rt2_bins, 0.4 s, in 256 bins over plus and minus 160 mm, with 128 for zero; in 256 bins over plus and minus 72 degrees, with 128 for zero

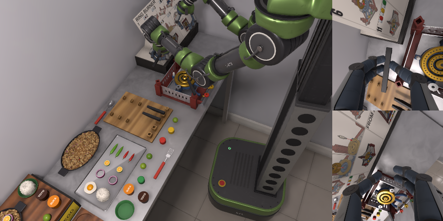R 507 -361 1071, 2 0 -100, -93 -37 -2, 25, tips 0 -21 145, 12 21 146, -12 21 147. L 590 -125 1038, 35 -24 -91, -93 3 -37, 6, tips 0 11 144, 12 -12 146, -12 -12 146. Base. Camera 134 847 2011, 26 -54 -80, -95 -31 -9

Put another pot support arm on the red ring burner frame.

0 128 128 128 128 128 128 203 128 128 128 128 128 128 128 128 128 89 75 119 128 142 173 255 128 128 128 128 128 128 128 128 128 128 128 128
